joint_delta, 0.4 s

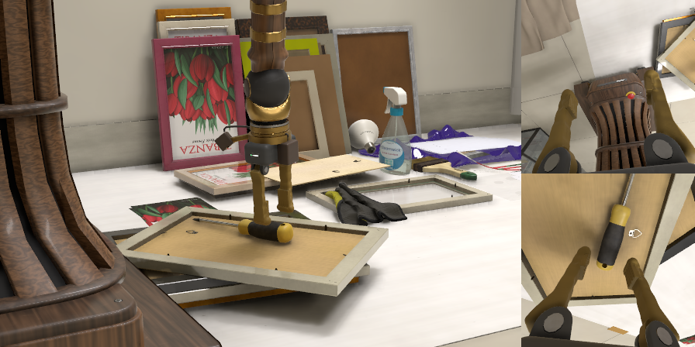R joints 41 50 54 50 -59 -12 -37, 251 -536 119, 3 -7 -100, 46 -88 7, 52. L joints 99 1 55 86 103 57 -101, 430 -21 457, 0 0 -100, 0 -100 0, 100. Torso joints 24. Camera -988 97 522, 87 -43 -24, -44 -90 -1

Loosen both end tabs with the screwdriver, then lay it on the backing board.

R467493556463523481450500
